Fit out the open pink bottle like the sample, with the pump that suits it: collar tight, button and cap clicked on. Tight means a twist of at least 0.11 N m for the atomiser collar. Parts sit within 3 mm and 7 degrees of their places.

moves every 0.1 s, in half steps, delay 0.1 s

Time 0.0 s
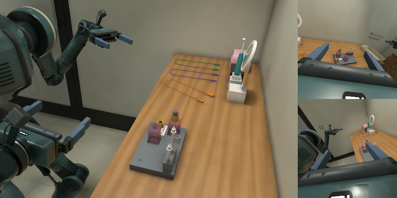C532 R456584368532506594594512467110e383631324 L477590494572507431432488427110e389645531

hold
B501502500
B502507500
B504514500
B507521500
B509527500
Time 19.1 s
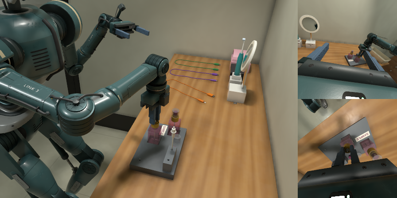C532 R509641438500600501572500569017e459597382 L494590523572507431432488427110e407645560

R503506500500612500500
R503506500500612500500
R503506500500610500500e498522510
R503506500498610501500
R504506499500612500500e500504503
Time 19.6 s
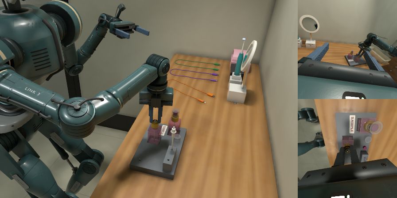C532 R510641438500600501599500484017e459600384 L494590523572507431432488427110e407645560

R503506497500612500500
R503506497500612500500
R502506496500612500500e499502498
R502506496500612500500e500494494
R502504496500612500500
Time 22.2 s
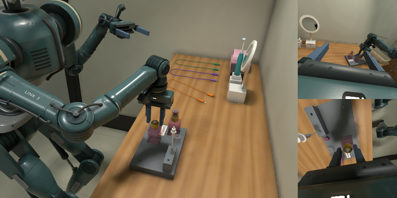C532 R509642436500600501405500532036e457604384 L494590523572507431432488427110e406645560

R500498500500418500500
R500498500500400500500
R501500502500398500500
R501500502500396500500
R500500500500396500500
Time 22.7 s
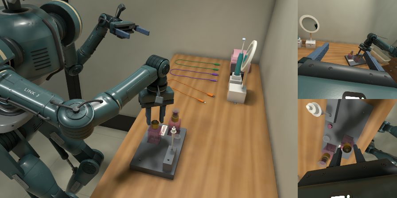C532 R509641437500600500407500463036e458600383 L494590523572507431432488427110e406645560

R500502500500396500500
R500502500500396500500
R501502502501398502500
R501502502500398500500
R500502500502396499500
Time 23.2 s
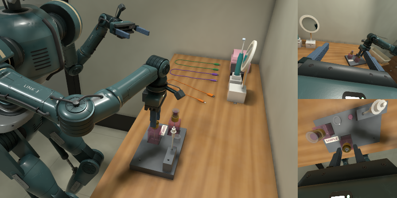C532 R509642437499600500479500402036e459596382 L494590523572507431432488427110e406645560

R500502500502396499500
R500502500500396500500
R500502503500396500500e501498502
R501502502500396500500
R500502500500398500500
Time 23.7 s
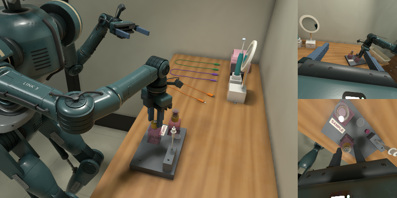C532 R509642437500600500569500428036e459594381 L494590523572507431432488427110e406645560

R500500500500398500500
R500502500500396500500
R501502502500396500500
R501502502500396500500
R501502502500396500500
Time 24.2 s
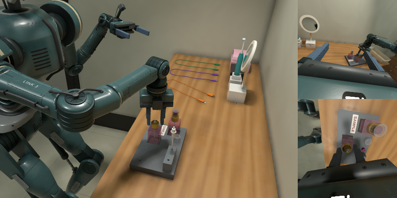C532 R510643437500600500599500516036e459591381 L494590523572507431432488427110e406645560

R500502500500402500493
R500500500500430500500
R500500500500460500500
R500500500500488500493
R500500500500514500500
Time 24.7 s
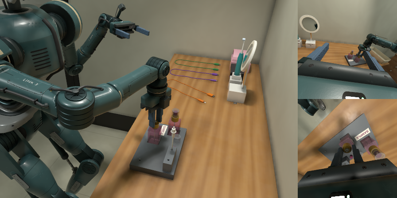C532 R510643437500600501562499578029e460590380 L494590523572507431432488427110e406645560

R500500500498554501500
R500500500500588500500
R500500500500602500493
R500500500500606500504
R498502501500606500500e498518504
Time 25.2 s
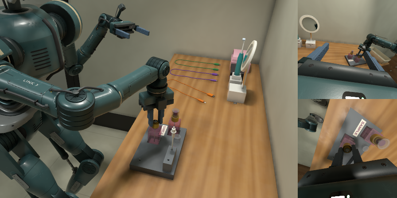C532 R510643437500600500594500534027e459591381 L494590523572507431432488427110e406645560

R498502501500606500500
R500502500500606500500
R500502500500606500500
R500502500500606500500
R500502500502606499500
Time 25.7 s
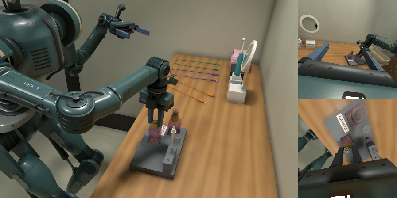C532 R509643437500600500573500432027e459595382 L494590523572507431432488427110e406645560

R500502500502606499500
R500502500500606500500
R501502502500606500500
R501502502500606500500
R500502500502606499500
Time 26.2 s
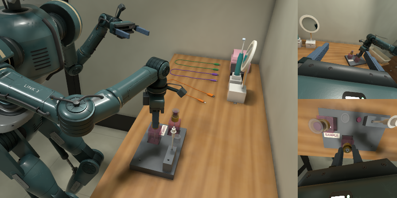C532 R509644437500600500492500400027e459597382 L494590523572507431432488427110e406645560

R500502500502606499500
R501502502500606500500
R501502502500606500500
R500502500502606499500
R500502500500606497500
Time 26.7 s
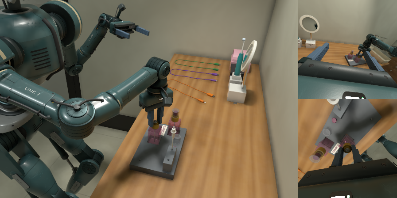C532 R509644437499600500412499452027e458600384 L494590523572507431432488427110e406645560

R502502499500606500500
R502502499500600500500e496524511
R502502499499562498500
R500502500499522498500
hold
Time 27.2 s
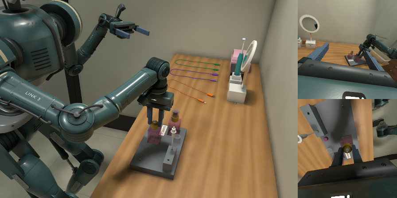C532 R509644437500600501407499536027e457605385 L494590523572507431432488427110e407645560

hold
R502502499500496500510
R502502499500486500509
R502502499500452500500
R500500500500416500500
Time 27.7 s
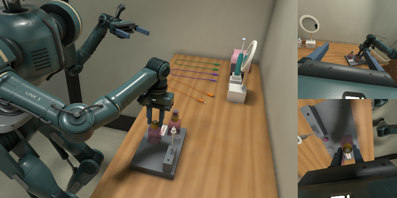C532 R510644437499600501406499533036e457605385 L494590523572507431432488427110e407645560

R500498500500398500500
R500498500502394499500
R500500500502394499500
R500500500500396500500
R501500502500394500500
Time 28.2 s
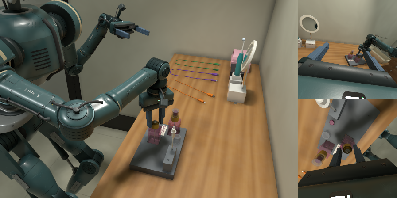C532 R510644437500600501415500447036e458601383 L494590523572507431432488427110e407645560

R501500502500394500500
R500498500500396500500
R500500500500396500500
R500500500500394500500
R500500500501394502500
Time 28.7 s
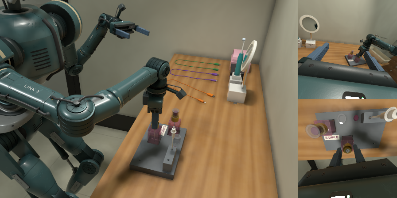C532 R510644437500600500498500400036e459597382 L494590523572507431432488427110e407645560

R500500500501394502500
R502500499500396500500
R500500500500396500500
R500500500500394500500
R500498500502394499500
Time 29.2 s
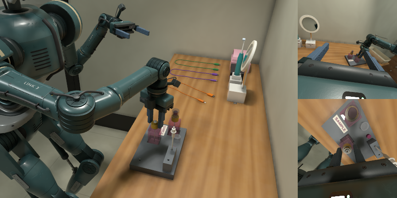C532 R510644437500600500582500443036e459593381 L494590523572507431432488427110e407645560

R500500500500394500500
R500500500500396500500
R500500500501396502500e500500500
R500500500500394500500
R500500500500402500500
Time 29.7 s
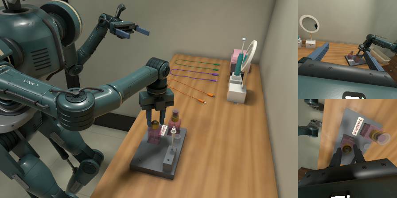C532 R510644437500600501592500538036e459591381 L494590523572507431432488427110e407645560

R500500500500440500500
R500500500500478500500
hold
R500498500500500500493
hold
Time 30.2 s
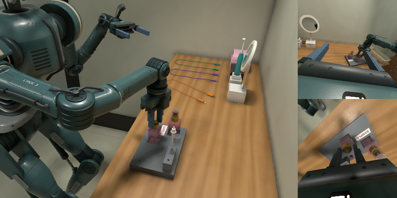C532 R509644437500600501565500576036e459590381 L494590523572507431432488427110e407645560

R500500500500500500493
hold
R500500500500500500493
hold
R500502500500508500493
R500502500500546500504
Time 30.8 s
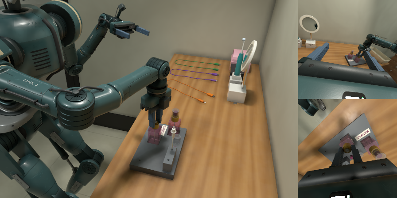C532 R510644437500600501565500576027e459590381 L494590523572507431432488427110e407645560

R500502500500584500500
R500502500500602500500
R500502500500606500500
R500502500500606500500
R501502502500606500500
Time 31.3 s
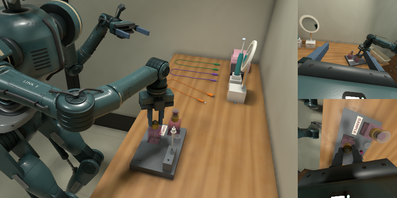C532 R509644437500600500600500504027e459592381 L494590523572507431432488427110e407645560

R501502502500606500500
R500502500500606500500
R500502500500606500500
R500502500500606500500
R500502500500606500500
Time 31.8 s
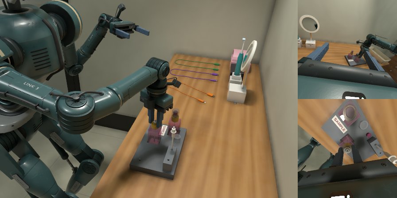C532 R509644437500600500566500425027e459594381 L494590523572507431432488427110e407645560

R500502500500608500500e495522504
R500502500500606500500
R500502500500606500500
R502502499500606500500
R502504499500606500500
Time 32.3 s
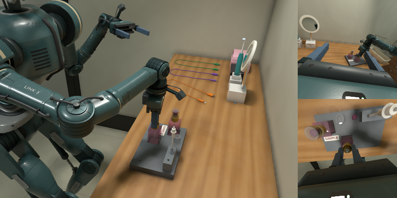C532 R509644437500600500472500404027e458598382 L494590523572507431432488427110e407645560

R502504499499608498500
R500500500500460500504
hold
hold
hold
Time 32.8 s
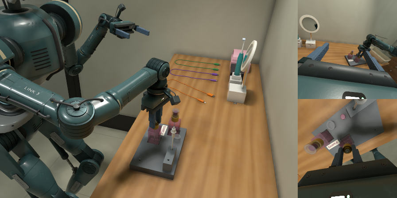C532 R510644437500600501448500414027e458599383 L494590523572507431432488427110e407645560

hold
R498498501500518500500
R498498501500536500500
R500500500500540500500
R500500500500536500500
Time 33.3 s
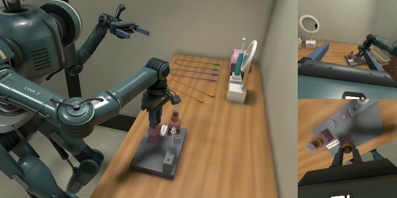C532 R509644437500600501441500419027e458599383 L494590523572507431432488427110e407645560

R500500500500522500500
hold
hold
R500500500500502500510
hold
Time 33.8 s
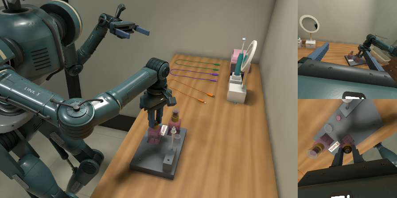C532 R509644437500600501429500430027e458600383 L494590523572507431432488427110e407645560

hold
hold
hold
hold
R500484497500498500500 L500482500
R502468490499494496500 L500460500
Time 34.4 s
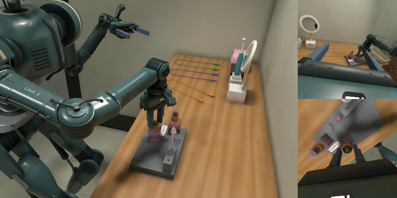C532 R509643437500600501429500430037e458599383 L494589523572507431432488427110e408644561

R509462468496482483500 L500434500
R516466442494468468500 L500416497500500500460
R518468426493458461500 L506414482506504500460
R520470419490454458500 L513430463510508502460
R520470419492452457500 L520482440517514504460
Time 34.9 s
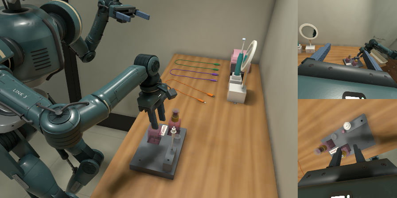C532 R513634424525597499451511414037e453596370 L495570520571510430431489429096e421633575

R520470419492452457500 L523534422522518504460
R518468421490454455500 L525560415524518506460e523440533
R517468425489454457500 L525562415522518504460e530428535
R513472436493460464500 L519556428520518504460e533426529
R512478447494468471500 L516546442517514504468
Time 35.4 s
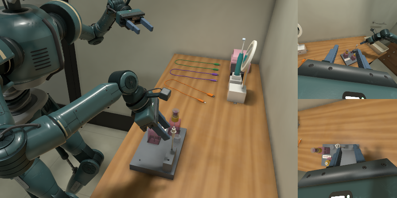C532 R518626403560580510498514401037e433594347 L502580499558528424421499439051e432613587

R510480454495470473500 L515540447514512504500e540432513
R507482457495472476500 L514540449514512504500e553472491
R509482458495476476500 L514540449514512504500e565522465
R507482462496476477500 L514540446514514504500e569542451
R507484465496476480500 L516544439517514504500e572542440
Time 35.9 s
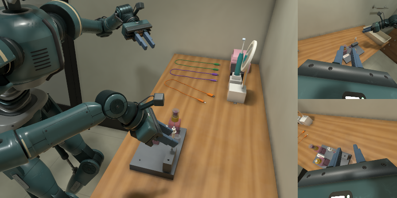C532 R520621391573564524527506404037e417593339 L506592485549541423415503448023e445603587

R505486469496480483500 L519552428520516504500e578542425
R504492478497486487500 L523560419522518504500
R501496489499494493500 L523564417525520505500
R500498497 L524562418525520505500
L523562419524518506500
